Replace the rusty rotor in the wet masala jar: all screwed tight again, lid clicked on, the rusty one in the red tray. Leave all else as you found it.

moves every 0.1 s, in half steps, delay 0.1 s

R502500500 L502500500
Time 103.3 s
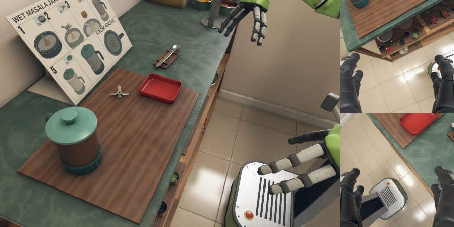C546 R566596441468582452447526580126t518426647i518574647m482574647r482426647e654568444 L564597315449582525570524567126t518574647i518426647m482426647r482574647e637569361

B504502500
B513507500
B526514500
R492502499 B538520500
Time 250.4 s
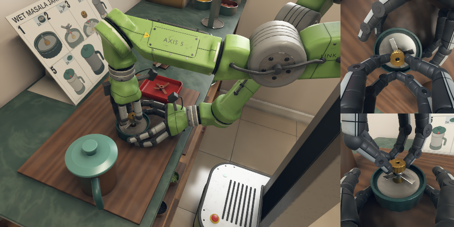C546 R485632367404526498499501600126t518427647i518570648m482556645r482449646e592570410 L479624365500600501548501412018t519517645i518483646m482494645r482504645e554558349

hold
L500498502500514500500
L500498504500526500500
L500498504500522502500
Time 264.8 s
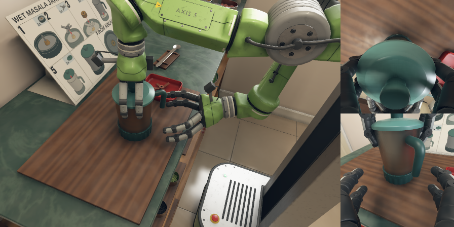C546 R508623368404527498498500600119t518433647i518567647m482567646r482433647e609567421 L484611368501600499498501600087t519551646i518448646m482448646r482550646e558546349

L502510498502558500500
L502510498502576500500
L502510498504594500500
L502510498504608500500
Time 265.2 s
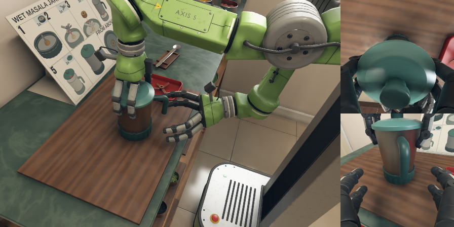C546 R508623368404527498498500600119t518433647i518567647m482567646r482433647e609567421 L484611368501600499534501594087t519551646i518448646m482448646r482550646e558549349

L504510498504618500500
L504510498502620498500
L502510500502618498500
L502510500502618498500
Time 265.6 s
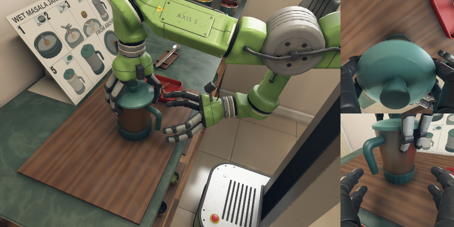C546 R508623368404527498498500600119t518433647i518567647m482567646r482433647e609567421 L484611368500600499591501542087t519551646i518448646m482448646r482550646e559552349

L502510500502618498500
L504510500502618496500
L504510500500618496500
L504510500500620496500
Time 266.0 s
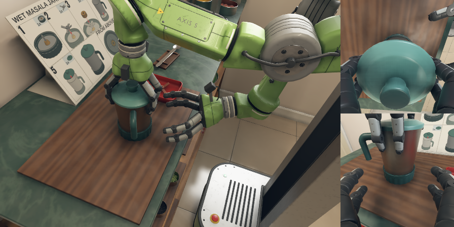C546 R508623368404527498498500600119t518433647i518567647m482567646r482433647e609567421 L484611368499600500592501461087t519550646i518448646m482448646r482550646e559555349

L504510500500620496500
L504510500500618496500
L504510500498618496500
L504510500498618496500
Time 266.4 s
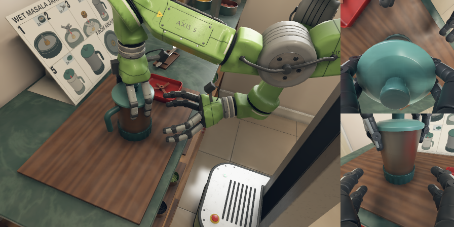C546 R508623368404527498498500600119t518433647i518567647m482567646r482433647e609567421 L484611368499600501532501405087t519551646i518448646m482448646r482550646e559558349

L504510500498618498500
L504510500496618498500
L504510502496618498500
L506508499496618500500
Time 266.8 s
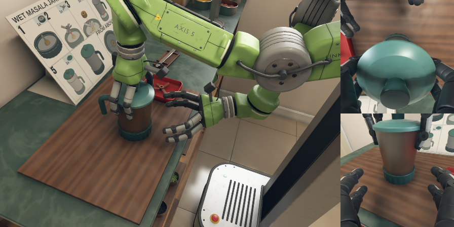C546 R508623368404527498498500600119t518433647i518567647m482567646r482433647e609567421 L484611368500600502452502412087t519550646i518448646m482448646r482550646e558561349

L506510499496618500500
L506510499496618500500
L506510499496618502500
L506510499498616502500
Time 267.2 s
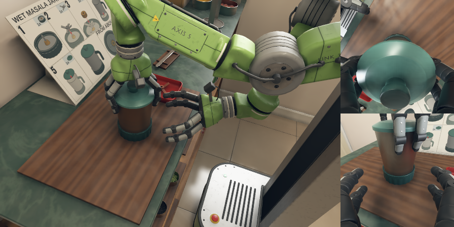C546 R508623368404527498498500600119t518433647i518567647m482567646r482433647e609567421 L484611368501600501403502477087t519550646i518448646m482448646r482550646e556564349

L506508497498604502500
L504510498498586502500
L504508498498552502500
L506508497500522502500
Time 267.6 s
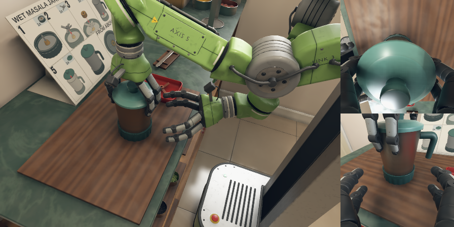C546 R508623368404527498498500600119t518433647i518567647m482567646r482433647e609567421 L484611368502600500412501547087t518550646i518448646m482448646r482550646e556566350

Le508530497
Li500558484e508528497
hold
hold
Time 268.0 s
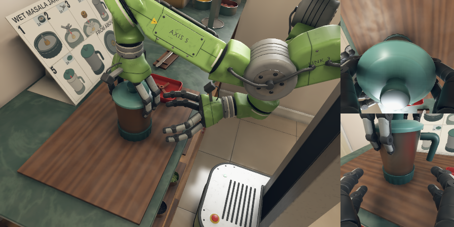C546 R508623368404527498498500600119t518433647i518567647m482567646r482433647e609567421 L484611368502600500417501556087t518551646i518448646m482448646r482550646e555568350

L504494498
L504482498500494502500
L504480500500464504500
L504486500498430504500m500558483
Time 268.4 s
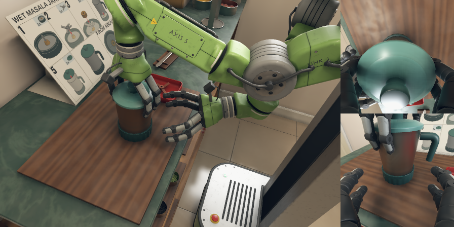C546 R508623368404527498498500600119t518433647i518567647m482567646r482433647e609567421 L484611368502600500416502554087t518551646i518448646m482448646r482550646e555568350

L504494502498400502500
L502494504500384500500e502486500
L502492504500378500500
L502494502500374500500
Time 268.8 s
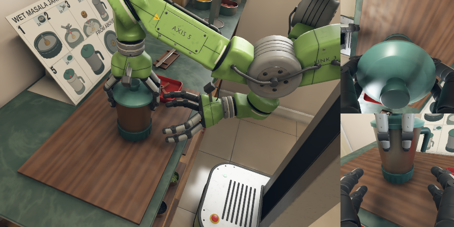C546 R508623368404527498498500600119t518433647i518567647m482567646r482433647e609567421 L484610368501600500400501494087t519551646i518448646m482448646r482550646e557565350

L502496500498374500500
L502496500498374500500
L504496502500376500500
L504494502500376502500e504486500
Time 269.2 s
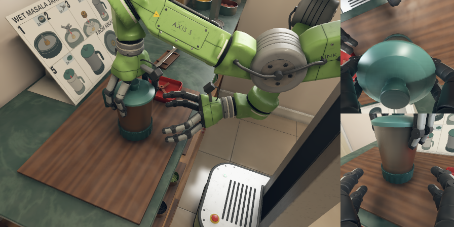C546 R508623368404527498498500600119t518433647i518567647m482567646r482433647e609566421 L484610368501600500443500418087t518551646i518448646m482448646r482550646e557561349

L502494502498374502500
L502494502498374500500
L502496502500374500500
L502494500500374500500
